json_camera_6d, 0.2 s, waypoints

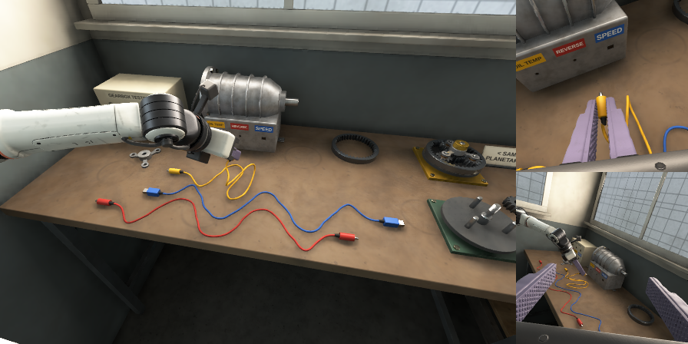R 394 33 96, -67 -44 59, 73 -55 41, 128. L -66 -47 600, 30 13 95, 90 29 -33, 13. Base. Head 18 42. Camera 1294, 0 -74 -67
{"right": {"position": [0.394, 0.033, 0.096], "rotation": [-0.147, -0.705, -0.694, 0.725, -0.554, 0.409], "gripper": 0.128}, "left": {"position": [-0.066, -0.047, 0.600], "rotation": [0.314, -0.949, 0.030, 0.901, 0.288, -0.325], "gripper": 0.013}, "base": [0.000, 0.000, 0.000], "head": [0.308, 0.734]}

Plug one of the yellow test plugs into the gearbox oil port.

{"right": {"position": [0.393, 0.033, 0.097], "rotation": [-0.147, -0.705, -0.694, 0.727, -0.552, 0.408], "gripper": 0.128}, "left": {"position": [-0.116, -0.053, 0.622], "rotation": [0.219, -0.974, 0.061, 0.955, 0.202, -0.218], "gripper": 0.000}, "base": [0.000, 0.000, 0.001], "head": [0.306, 0.733]}
